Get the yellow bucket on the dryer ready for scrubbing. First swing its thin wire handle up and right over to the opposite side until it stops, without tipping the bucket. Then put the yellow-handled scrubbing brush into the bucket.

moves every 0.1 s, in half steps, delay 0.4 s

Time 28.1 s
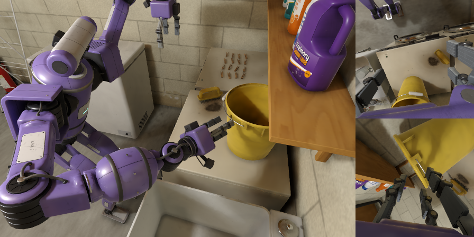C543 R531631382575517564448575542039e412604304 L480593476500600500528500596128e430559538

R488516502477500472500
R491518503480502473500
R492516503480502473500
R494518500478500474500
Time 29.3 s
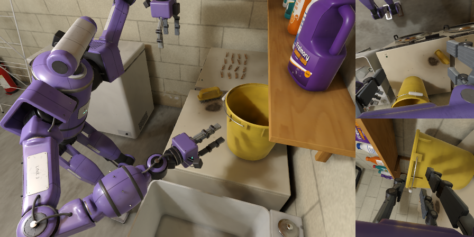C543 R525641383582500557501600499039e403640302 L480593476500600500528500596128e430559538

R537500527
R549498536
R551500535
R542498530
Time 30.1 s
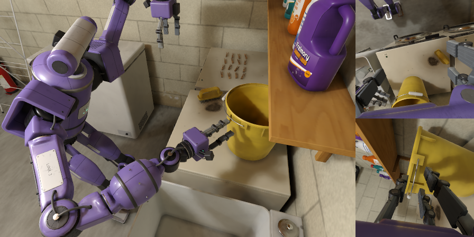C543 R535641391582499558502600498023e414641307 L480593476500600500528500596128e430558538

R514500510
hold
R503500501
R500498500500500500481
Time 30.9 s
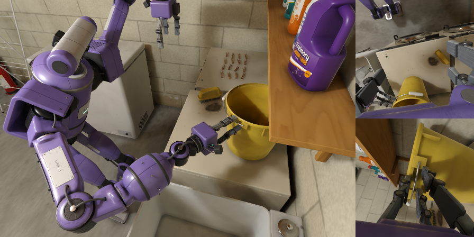C543 R542641396582499558502600498019e423641312 L480593476500600500528500596128e430559538

hold
hold
hold
R500496500506500506500
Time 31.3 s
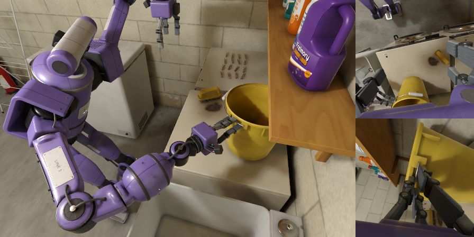C543 R542641396582499558502600498004e423641312 L480593476500600500528500596128e430559538

R500492500513500512500
R500488500518500521500
R502486499522500526500
R501486497523500528500
R503486497523500530500
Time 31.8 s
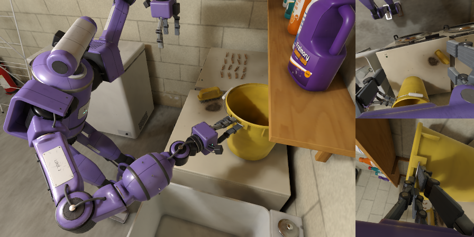C543 R543640396582501558499600501003e423640312 L480593476500600500528500596128e430559538

R503484497523500530500
R505486496523500530500
R505486496525500529500
R505488496525502527500
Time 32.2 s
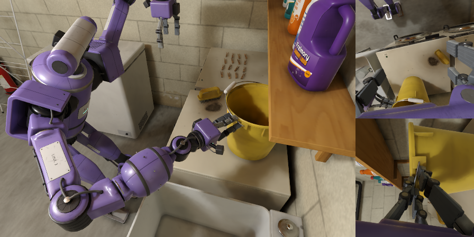C543 R543637395581508558479596517003e424630310 L480593476500600500528500596128e430558538

R507488495523502528500
R509490495523500530500
R508490493523500530500
R508490493523502530500
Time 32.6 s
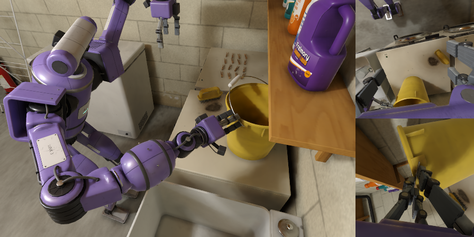C543 R544634395578515561458584533003e426615310 L480593476500600500528500596128e430558538

R510492492523502530500
R510492492523502530500
R512494492523502530500
R512494492523502530500e517450536
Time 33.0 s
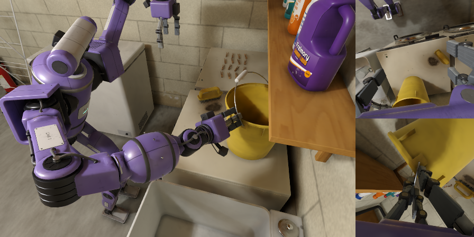C543 R545632393574521564440566546003e428599314 L480593476500600500528500596128e430558538

R512496492521502531500e519458536
R512496492521502531500e518470532
R511498490523502530500
R512498492523500528500
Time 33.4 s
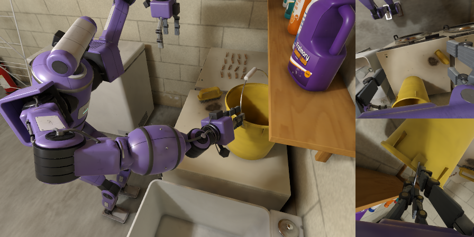C543 R548630392568525569428541557003e431587320 L479593476500600500528500596128e430558538

R514500491523500528500e519502519
R514500491523500530500e519516510
R512502492523500530500e517522507
R512504492523502530500e519524506
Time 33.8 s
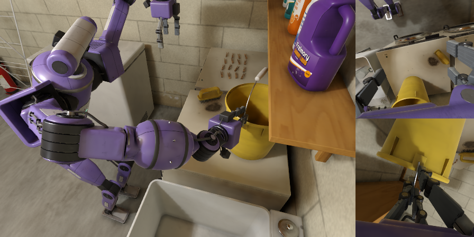C543 R550629390563528573422513562003e435580327 L480593476500600500528500596128e430559538

R512504492523502530500e522526507
R512506492523500530500e521526512
R512506492523500528500
R513506493523502528500
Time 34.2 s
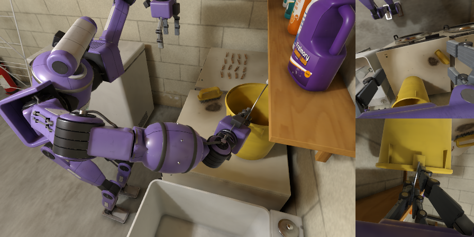C543 R553629388556528578422484561003e439582330 L480593476500600500528500596128e430559538

R513508493523502528500e520532510
R511510494523500528500e521536512
R510510492523500530500e522536515
R511510494523502530500
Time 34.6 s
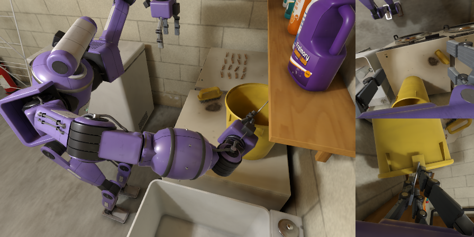C543 R555630386549525583429457555003e444588333 L480593476500600500528500596128e430559538

R509512495523502528500
R509512495523502528500
R509512495523500528500
R509512495523500528500
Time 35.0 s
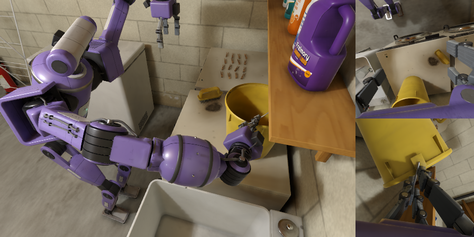C543 R557632384544521587442432545003e448595336 L480593476500600500528500596128e430558539

R508512497523502528500
R506514498523502528500
R505514496523500530500
R506514498523500530500
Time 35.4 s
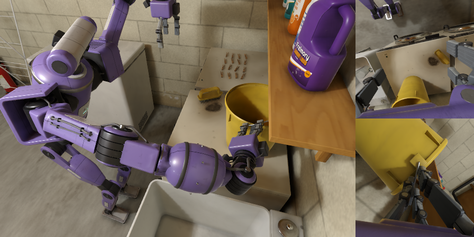C543 R559634383540514591459414531003e453604340 L480593476500600500528500596128e430558538

R504514501523502528500
R502512499523502528500
R501510497519500523500
R502506499512500515500
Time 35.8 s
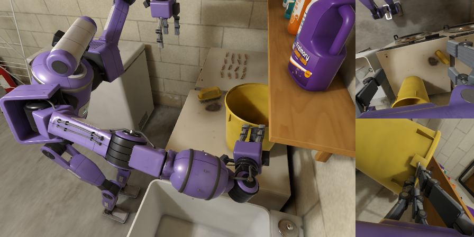C543 R560638382537507592481403515003e456614344 L480593476500600500528500596128e430558538

R501504502506500506500
hold
hold
hold
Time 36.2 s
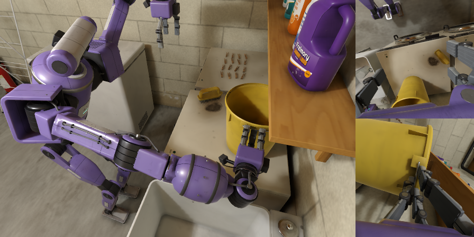C543 R560640382537500593500400501003e458623348 L480593476500600500528500596128e430558538

R500500500500500500514
hold
hold
hold
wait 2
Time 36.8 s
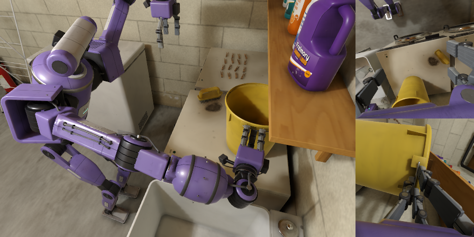C543 R560641382537499593501400499003e458624349 L480593476500600500528500596128e430558538

hold
hold
R493500481 L504508505499508498460
R483498464498500501540 L510518511496516495460
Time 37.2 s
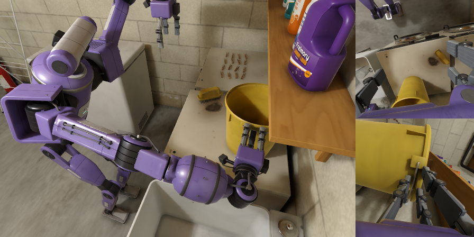C543 R560640382537499593501400499020e458624349 L480593476500600500528500596128e430558538

R466490453490494497540 L517528517495526493460
R451480456482488491540 L521534522495534491500
R442472461475486494540 L522538526495536491460
R437466465472484499540e470410458 L522538526495536491470
R448470472477486502540e476434474 L523538524495536491500
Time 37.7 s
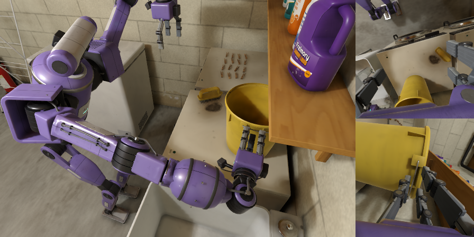C543 R557640377537500593501400500020e457623346 L481596477502600498536501593126e431561541

R464480481482490502540e481458481 L524540521495536491500
R481490490490494501540 L526540520495536493500
R492498496496498501540 L526540520495536493500
R500498500501498502540 L526538519497536492500
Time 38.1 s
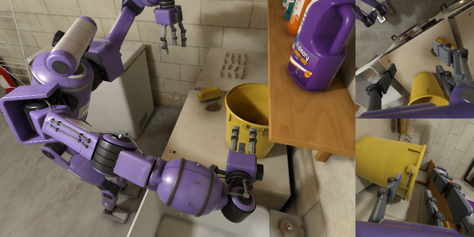C543 R545634368527516595497402517060e451608336 L486604483508599492560501580088e435574549

R501498502500498500537 L526538519498536494500
R501500502500500500500 L525538517498538494500
R500500500 L527538516498538494500
L527538516498536494500
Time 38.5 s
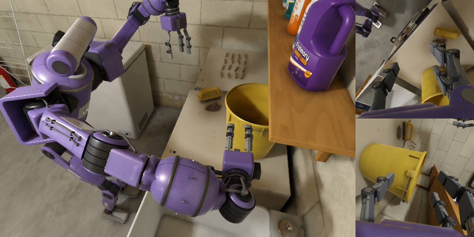C543 R541632366524522594497403524101e448602333 L492613487510598486580500560075e439589555

L528538513500536494500
L528538513501538496500
L528536513501538496500
L528536513502538493500
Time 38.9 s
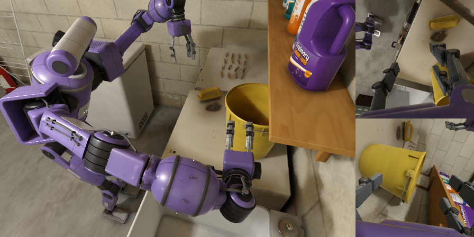C543 R541632366524522595497403523128e448602333 L497621491510598481594498535075e442600558

L530536513502536493500
L529536511502536495500
L527536512504538494500
L527536512504538492500
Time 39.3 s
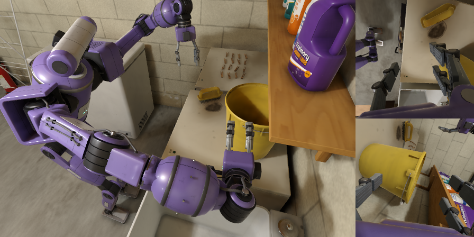C543 R541632366524522595497403523128e448602333 L503629494507597479600494506075e443606558

L530536513504536492500e505496496
L530536513504536494500e507496495
L528534513506536494500
L529534511506536492500
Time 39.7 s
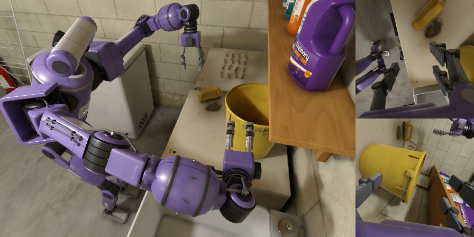C543 R542632366524522595497403523128e448602333 L510637497505598479597490478075e444607558

L530534513506536494500
L532534512509538495500
L531534510509538495500
L531534508509536497500
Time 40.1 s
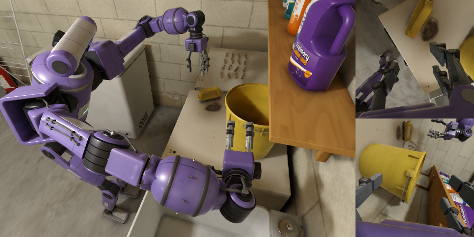C543 R541632366524522595497403523128e448602333 L516645499504598481586487451075e446608557

L531532510509536497500
L531532510511536496500
L531532510512536498500
L532532508513536500500e526508478
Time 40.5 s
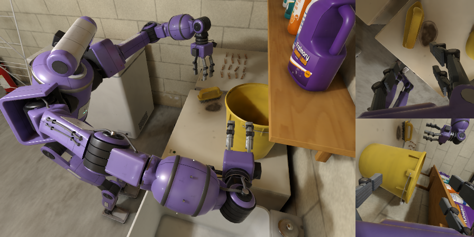C543 R542632366524522595497403523128e448602333 L523653502502599486569488428075e452615554

L531530508513534500500e521498482
L524522508510528499500
L517518505506520500500
L509506501504510499500
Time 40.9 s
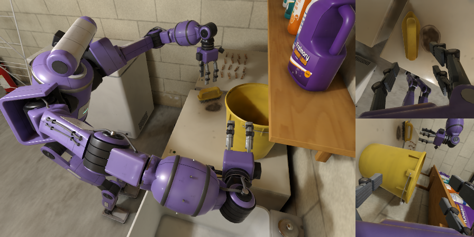C543 R541632366524522595497403523128e448602333 L530660504500600493546494411075e458621549

L503502501
L500500500
hold
L500504500
